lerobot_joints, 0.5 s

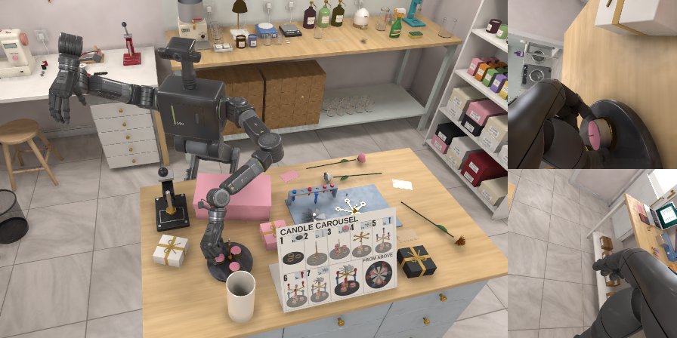R joints 132 38 -71 73 -95 109 -146, 481 -249 454, 0 0 -100, 100 0 0, 96, tips 15 -12 123, 21 106 124, 4 106 125, -13 107 122, -28 104 102. L joints 98 41 -105 75 57 -48 17, 678 309 34, 22 44 -87, -91 42 -1, 21, tips 14 -20 124, 15 -68 126, 6 -44 64, -10 -42 58, -22 -41 52. Torso joints 271. Base. Camera 1431 575 1186, -73 -14 -67, -21 98 2
{"right_j1.pos": 131.7, "right_j2.pos": 37.7, "right_j3.pos": -70.9, "right_j4.pos": 72.7, "right_j5.pos": -95.2, "right_j6.pos": 109.1, "right_j7.pos": -145.7, "right_grip.pos": 100, "right_thumb_x.pos": 14.9, "right_thumb_y.pos": -12.0, "right_thumb_z.pos": 123.1, "right_index_x.pos": 21.1, "right_index_y.pos": 105.6, "right_index_z.pos": 124.2, "right_middle_x.pos": 3.9, "right_middle_y.pos": 106.3, "right_middle_z.pos": 125.3, "right_ring_x.pos": -12.5, "right_ring_y.pos": 106.7, "right_ring_z.pos": 121.6, "right_little_x.pos": -28.2, "right_little_y.pos": 104.3, "right_little_z.pos": 102.2, "left_j1.pos": 97.9, "left_j2.pos": 41.3, "left_j3.pos": -104.9, "left_j4.pos": 75.4, "left_j5.pos": 56.8, "left_j6.pos": -48.3, "left_j7.pos": 16.7, "left_grip.pos": 22, "left_thumb_x.pos": 14.0, "left_thumb_y.pos": -20.1, "left_thumb_z.pos": 124.0, "left_index_x.pos": 14.9, "left_index_y.pos": -67.7, "left_index_z.pos": 125.5, "left_middle_x.pos": 6.2, "left_middle_y.pos": -44.4, "left_middle_z.pos": 64.0, "left_ring_x.pos": -10.3, "left_ring_y.pos": -42.1, "left_ring_z.pos": 57.6, "left_little_x.pos": -21.6, "left_little_y.pos": -41.1, "left_little_z.pos": 52.0, "t1.pos": 270.7, "forward.pos": 0.0, "left.pos": 0.0, "turn_left.pos": 0.0}

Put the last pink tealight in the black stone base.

{"right_j1.pos": 131.7, "right_j2.pos": 37.7, "right_j3.pos": -70.9, "right_j4.pos": 72.6, "right_j5.pos": -95.2, "right_j6.pos": 109.1, "right_j7.pos": -145.8, "right_grip.pos": 100, "right_thumb_x.pos": 14.9, "right_thumb_y.pos": -12.0, "right_thumb_z.pos": 123.1, "right_index_x.pos": 21.1, "right_index_y.pos": 105.6, "right_index_z.pos": 124.3, "right_middle_x.pos": 3.9, "right_middle_y.pos": 106.3, "right_middle_z.pos": 125.3, "right_ring_x.pos": -12.6, "right_ring_y.pos": 106.7, "right_ring_z.pos": 121.6, "right_little_x.pos": -28.2, "right_little_y.pos": 104.3, "right_little_z.pos": 102.2, "left_j1.pos": 97.8, "left_j2.pos": 41.1, "left_j3.pos": -104.9, "left_j4.pos": 75.3, "left_j5.pos": 56.5, "left_j6.pos": -48.6, "left_j7.pos": 17.3, "left_grip.pos": 24, "left_thumb_x.pos": 13.9, "left_thumb_y.pos": -18.9, "left_thumb_z.pos": 124.1, "left_index_x.pos": 15.0, "left_index_y.pos": -69.8, "left_index_z.pos": 125.6, "left_middle_x.pos": 6.2, "left_middle_y.pos": -44.0, "left_middle_z.pos": 64.3, "left_ring_x.pos": -10.5, "left_ring_y.pos": -42.3, "left_ring_z.pos": 57.5, "left_little_x.pos": -20.9, "left_little_y.pos": -40.3, "left_little_z.pos": 52.5, "t1.pos": 270.6, "forward.pos": 0.0, "left.pos": 0.0, "turn_left.pos": 0.0}
